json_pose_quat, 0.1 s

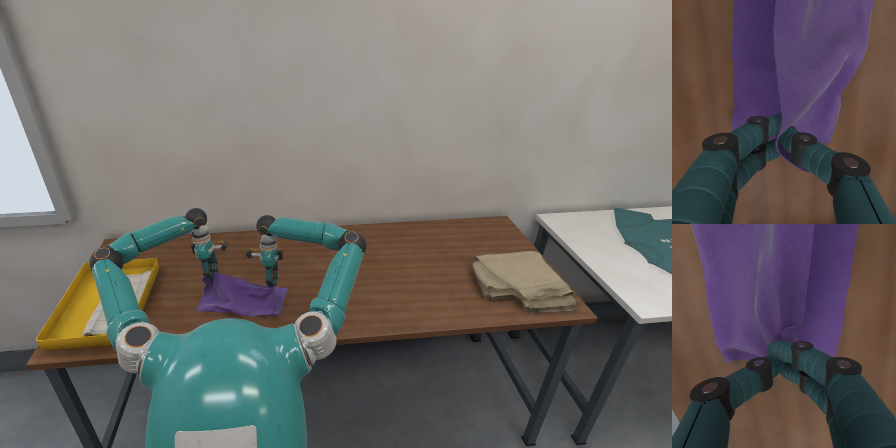R 494 -92 881, -5 1 -100, 99 -11 -5, 0, tips 0 -6 144, 12 -5 143, -12 4 148. L 532 123 899, -5 -8 -99, -99 11 4, 0, tips 0 3 145, 12 -4 148, -12 -4 146. Base. Camera -756 -212 1877, 85 -8 -52, -9 -100 0
{"right": {"position": [0.494, -0.092, 0.881], "rotation": [0.020, -0.746, -0.666, 0.013], "gripper": 0.000, "thumb": [0.000, -0.006, 0.144], "index": [0.012, -0.005, 0.143], "middle": [-0.012, 0.004, 0.148]}, "left": {"position": [0.532, 0.123, 0.899], "rotation": [0.048, 0.668, -0.742, 0.013], "gripper": 0.000, "thumb": [0.000, 0.003, 0.145], "index": [0.012, -0.004, 0.148], "middle": [-0.012, -0.004, 0.146]}, "base": [0.000, 0.000, 0.000]}

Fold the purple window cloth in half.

{"right": {"position": [0.493, -0.092, 0.880], "rotation": [0.009, -0.746, -0.666, 0.013], "thumb": [0.000, 0.016, 0.130], "index": [0.012, -0.015, 0.136], "middle": [-0.012, -0.019, 0.135]}, "left": {"position": [0.534, 0.123, 0.898], "rotation": [0.048, 0.667, -0.744, 0.011], "thumb": [0.000, -0.023, 0.129], "index": [0.012, 0.019, 0.134], "middle": [-0.012, 0.015, 0.135]}}
